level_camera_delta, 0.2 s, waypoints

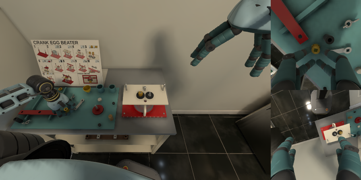R 220 163 222, 0 100 0, -95 0 30, 112, tips 19 -66 131, 19 66 131, -19 66 131, -19 -66 131. L -380 542 284, 0 100 0, 55 0 83, 18, tips 19 16 131, 19 -18 131, -19 -9 128, -19 8 128. Base. Camera 584, 0 78 63, 100 0 0

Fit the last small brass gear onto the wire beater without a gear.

R500500500500500500500i500500500m500500500 L532460503500493500485t500496499i500508497m500500500r500500500 B500500500
